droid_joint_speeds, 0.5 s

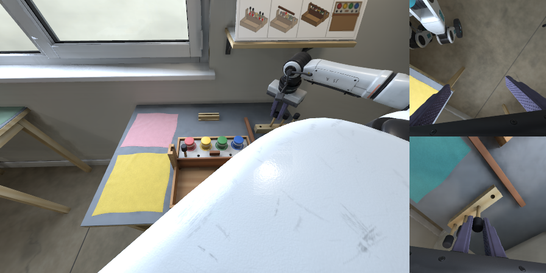R joints 102 109 -107 105 -110 84 -92, 269 -644 113, 0 -26 -97, 100 1 0, 23. L joints -10 109 21 121 112 -89 36, 341 371 262, 0 0 -100, 0 100 0, 128. Torso joints 348. Base. Head -42 50. Camera 127 -51 553, 48 -43 -77, -67 -74 0

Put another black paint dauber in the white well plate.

[0.07, 0.01, 0.24, 0.05, 0.06, 0.29, -0.04, 0.85, 0.01, 0.00, 0.00, 0.00, 0.01, -0.01, 0.00, 0.00, -0.004, 0.000, 0.000, 0.000, 0.00, 0.00]
